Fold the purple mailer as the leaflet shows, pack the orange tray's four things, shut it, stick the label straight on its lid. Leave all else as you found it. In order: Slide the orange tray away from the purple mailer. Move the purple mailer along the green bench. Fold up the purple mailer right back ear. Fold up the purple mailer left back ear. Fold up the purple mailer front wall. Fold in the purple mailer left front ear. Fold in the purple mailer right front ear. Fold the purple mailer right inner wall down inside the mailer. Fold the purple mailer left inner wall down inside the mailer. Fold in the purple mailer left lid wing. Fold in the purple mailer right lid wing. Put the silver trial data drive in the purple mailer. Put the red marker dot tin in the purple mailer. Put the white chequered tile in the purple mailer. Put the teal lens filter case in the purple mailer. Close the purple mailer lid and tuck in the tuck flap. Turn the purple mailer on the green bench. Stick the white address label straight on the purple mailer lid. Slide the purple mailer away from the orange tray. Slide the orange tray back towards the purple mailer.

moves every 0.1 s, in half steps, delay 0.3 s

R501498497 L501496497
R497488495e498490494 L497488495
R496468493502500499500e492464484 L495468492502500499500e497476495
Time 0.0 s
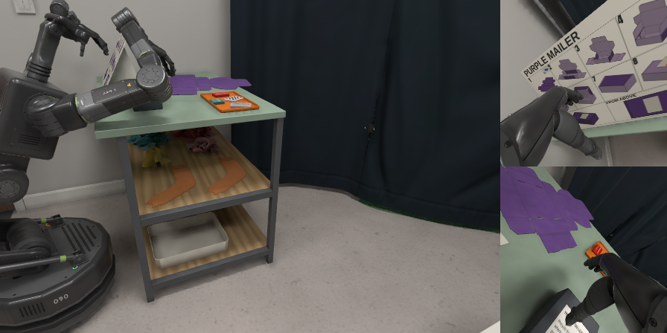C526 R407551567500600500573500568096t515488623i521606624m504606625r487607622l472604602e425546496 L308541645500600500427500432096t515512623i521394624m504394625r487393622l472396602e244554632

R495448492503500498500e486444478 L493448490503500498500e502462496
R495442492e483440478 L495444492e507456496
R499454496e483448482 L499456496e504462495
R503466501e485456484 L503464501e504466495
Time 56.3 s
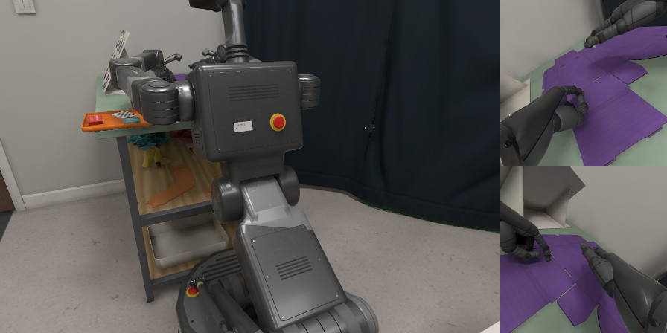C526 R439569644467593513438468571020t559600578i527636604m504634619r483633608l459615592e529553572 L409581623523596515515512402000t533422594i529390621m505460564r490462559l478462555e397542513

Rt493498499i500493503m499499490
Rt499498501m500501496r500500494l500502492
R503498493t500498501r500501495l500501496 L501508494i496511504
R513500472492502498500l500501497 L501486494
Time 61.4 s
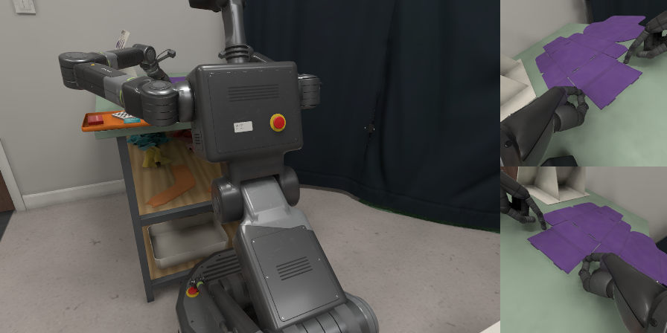C526 R468579599478595480439503579000t533578595i529609622m506540564r490538559l478538555e565562571 L415578580528596496507493400000t533422594i529394623m505460564r490462559l478462555e373536485

R545508459494488494500 L553508453494522502500i505501500e500500500
R543508460497488495500 L553510453494522502500i505500500
R543508460497488495500 L557508453494522502500i505500500
R544508461494488494500 L556508454494522502500i506499499
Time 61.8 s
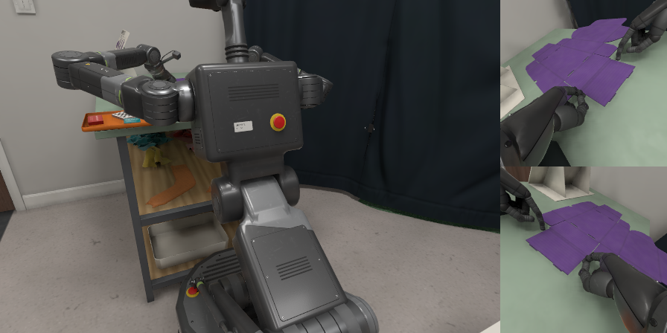C526 R477578592479595478436504576000t533578595i529608621m506540564r490538559l478538555e575561567 L424578570526596493496494400000t533422594i529395623m505460564r490462559l478462555e371535481

R544506461494488494500i503495502 L557510455494522502500i506498499
R545506463495488496500 L555510457494520502500i506497499
R545506463495488496500i503494503 L557508455494520502500i506496499
R546506465497488495500i504493503 L560508456494520502500i506495498e508494516
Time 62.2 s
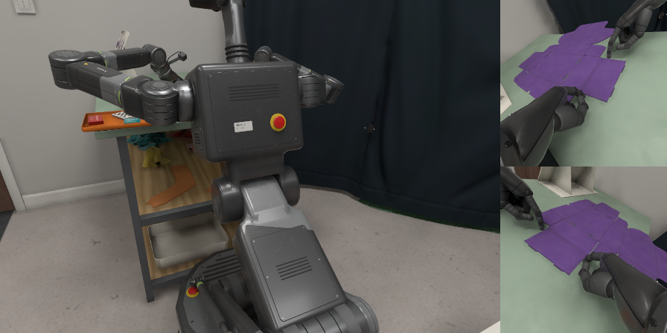C526 R487578585482596477432504573000t533578595i529609621m506540564r490538559l478538555e585561563 L433577561524597490484493401000t533422594i528396623m505460564r490462559l478462555e370534479

R547506466497488495500 L561508458494520502500e513486520
R546506468496488493500i504493502 L560508460495520503500e514490524
R547506469494488494500i504492502 L561508462495522503500i505493497
R548506471495488496500 L561508462495520503500
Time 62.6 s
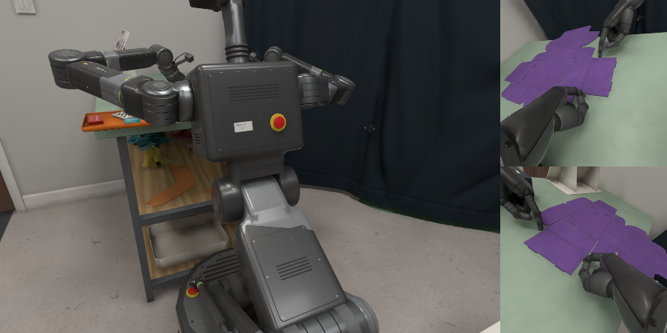C526 R498578579483596476429505570000t533578595i528611621m506540564r490538559l478538555e595559557 L443577553522597487474493404000t533422594i529395623m505460564r490462559l478462555e370533480

R546506472497488495500 L562508464495520503500i504491497
R546506472497488495500 L563508465495520503500i504491497
R547506474495488496500 L563508468495520503500i504490496
R547506476495488496500i504492502 L563508468495518503500i503491496
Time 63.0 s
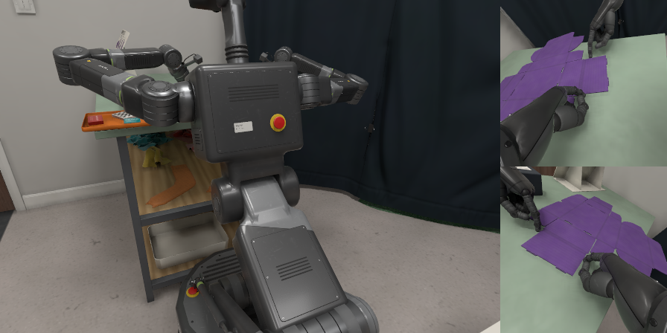C526 R508578574486596475426506567000t533578595i528611621m506540564r490538559l478538555e604557549 L454578545519597485463493408000t533422594i530394623m505460564r490462559l478462555e372531483

R547506476497488495500 L564508470496518505500i503491496e534484545
R545506478497488495500i505491503 L565508472496518505500i503489495e537482545
R543506479497488495500 L563508473496518505500i503489495e537486545
R534506482 L551508479495514503500i503488495e532492538
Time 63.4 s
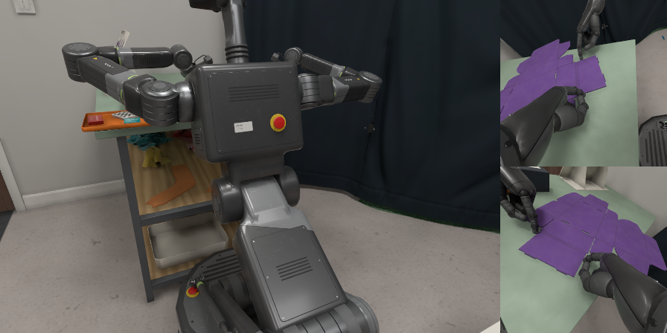C526 R520578570488596474423507563000t533578595i528611621m506540564r490538559l478538555e615551536 L467577538515597483451492413000t533422594i530393622m505460564r490462559l478462555e378529491

R516506487495492496500 L528508489497510502500
Li503488495
hold
Ri505492502 Li503488494
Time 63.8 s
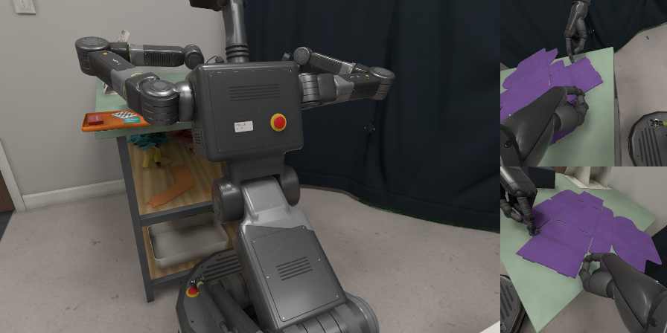C526 R528578568489596474421508561000t533578595i528610621m506540564r490538559l478538555e619547529 L477577534512598482444492418000t533422594i529392622m505460564r490462559l478462555e383526496

R499496491 L503496498i503487494
R502476496 L500476493
R504468499 L488454515498498504500
R501478497 L467442560499494503500
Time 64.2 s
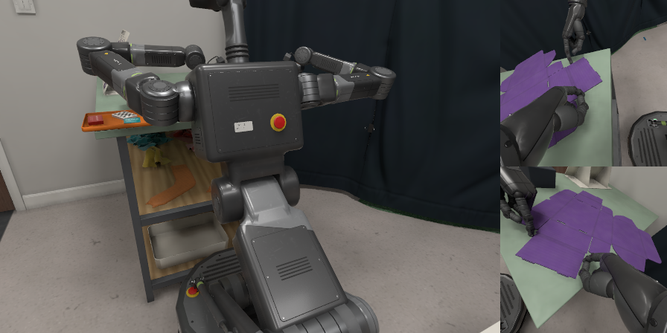C526 R528578568490596473421508560000t533578595i528609622m506540564r490538559l478538555e619547529 L478577533512598482442492419000t533422594i529392622m505460564r490462559l478462555e383526496

R496492493 L453448596503486501500i500491495
Ri505502499 L444464611506474501500i500489495e509492506
R494498494i506505498 L440480613507466503500e512486507
Ri501507498 L437492608508462504500i500499500
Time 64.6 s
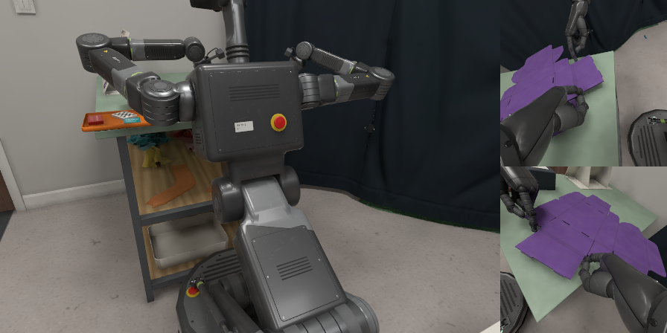C526 R530573569491596472420510560000t533578595i529602624m506540564r490538559l478538555e618548530 L475570538510597480443489418000t533422594i531390621m505460564r490462559l478462555e383524496

R493488493500494500500i497506498 L434496608509460506500i498508504
R482474483497486499500i496505499 L433500609509460506500i498509504
R466468474497480499500 L433500609509462503500i499506503e523498523
R456480462497478499500 L433500609509462503500i500503501e530494528
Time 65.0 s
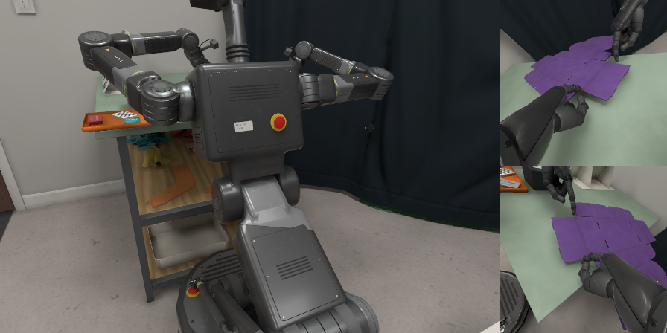C526 R529573568492596472419510558000t533578595i533605623m506540564r490538559l478538555e618548531 L463565561513598486463492408000t533422594i531380617m505460564r490462559l478462555e385522497

R449492455497478499500i499500500 L433498609509462506500
R448496453497478499500 L434496608509460506500
R448498453496478501500e458514549 L434500608509460506500
R448498453494478499500e454510550 L434498608511460505500
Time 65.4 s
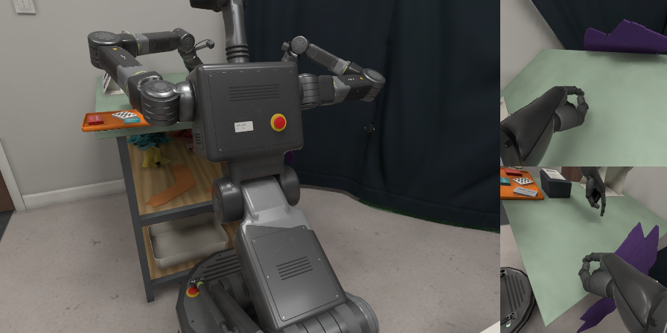C526 R523569563496595469413512548000t533578595i529610622m506540564r490538559l478538555e612551539 L449566585512599494490496401000t533422594i529389621m505460564r490462559l478462555e389522502

R449496455496480501500 L441516596508468504500
R448496453497480499500 L451544578507480503500
R453508457497478499500 L467554552504490502500
R461526466496478501500 L482528524
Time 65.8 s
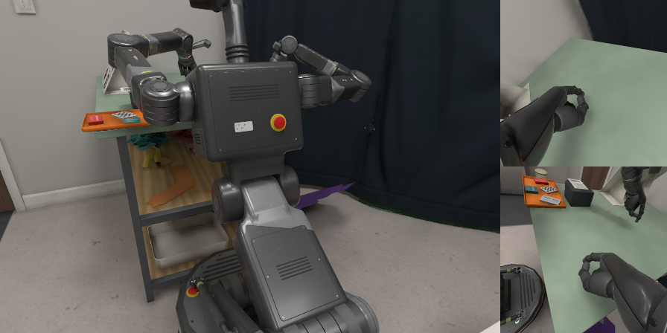C526 R512568554502594466406513532000t533578595i529610622m506540564r490538559l478538555e603554550 L435566609509600502519501402000t533422594i529390621m505460564r490462559l478462555e400524511

R476528478496484501500
R492514488
L501498497
R499500498
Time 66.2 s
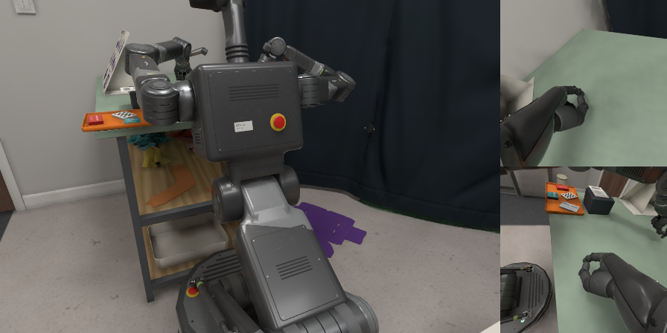C526 R503571546507593465402514517000t533578595i529610622m506540564r490538559l478538555e593557558 L428575621508600505528502404000t533422594i529390621m505460564r490462559l478462555e408531518

hold
R499498498
hold
R499496498
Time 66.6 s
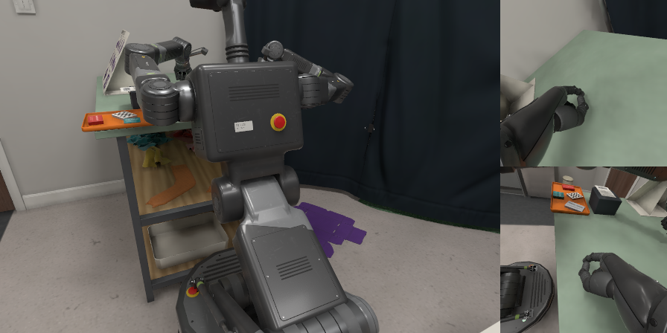C526 R502573544508593464402514514000t533578595i529610622m506540564r490538559l478538555e592558559 L428574621507600506528503404000t533422594i529390621m505460564r490462559l478462555e408531518

hold
R499496498
hold
hold
R504446499506516498500 L508448476504500499500e486466483
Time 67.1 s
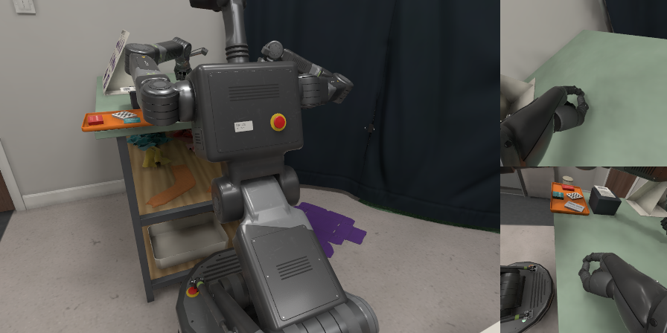C526 R502572544508593464402514514000t533578595i529610622m506540564r490538559l478538555e592558559 L428574621507600506528503404000t533422594i529390621m505460564r490462559l478462555e408531518

R517398503512532497500 L514402452507502500500e470438465
R554398513514538496500 L508382428510502501500e452432445
R592434528511538495500 L498406413509502499500e441446439
R616464538511538495500 L482428399509502499500
R622484540513538494500 L467454388507502500500
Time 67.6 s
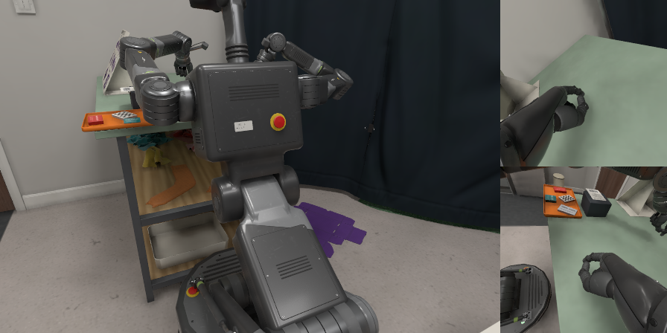C526 R503562545505594467404514525000t533578595i529610622m506540564r490538559l478538555e591553560 L429564617507599509527506404000t533422594i529390621m505460564r490462559l478462555e404524514

R623492534513538494500 L455468381507502500500
R626494527513538494500 L453472378507502500500e424494392
R630498520512538492500 L452472376507502500500
R629500514513538494500e549486353 L456472378507502500500
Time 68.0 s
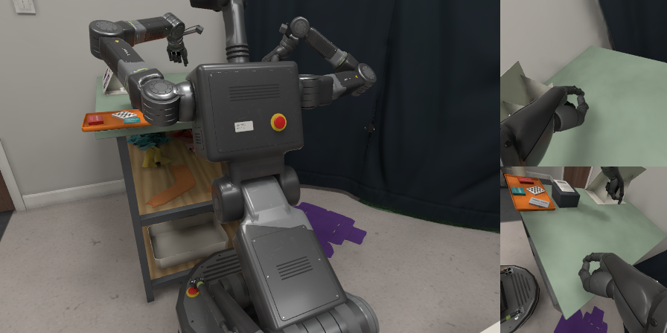C526 R526553553500597475416513553000t533578595i529610622m506541564r490538559l478538555e610547543 L426549597507599516526513404000t533422594i529390621m505460564r490462559l478462555e389515497

R628502512513538494500 L454476379507502500500
R629504511513538494500 L453476380506502498500
R631504510513540494500 L451476379506502498500
R628502509514540493500e500510402 L456476385507502500500e477538386
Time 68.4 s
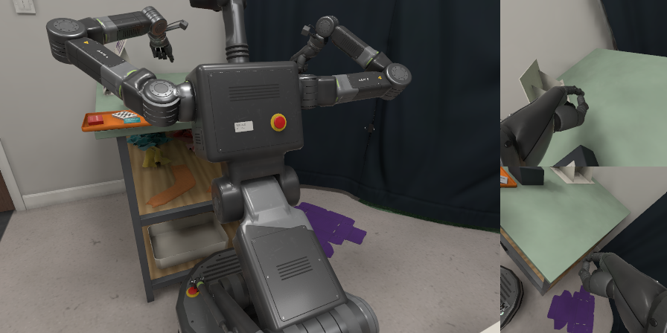C526 R553553558497599484435510575000t533578595i529610622m506541564r490538559l478538555e625543511 L417543571507597523525520405000t533422594i529390621m505460564r490462559l478462555e374515473

R628502509514538493500e494514422 L473486427
R619504510512536492500 L490494473
R577504507507522496500
hold
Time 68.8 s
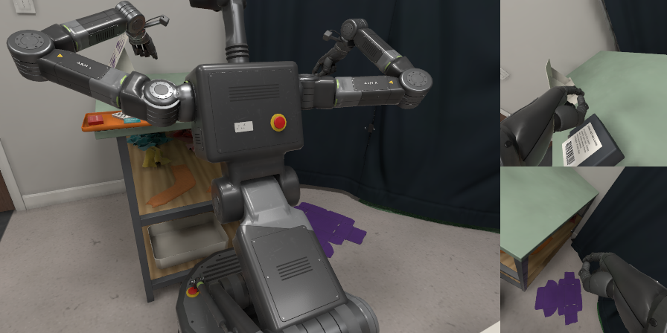C526 R580554561498600494459504591000t533578595i529610622m506541564r490538559l478538555e627544485 L407538547507595529524526407000t533422594i529390621m505460564r490462559l478462555e366523448

hold
R496496501
R500496500502506499500
R513490498505532497500
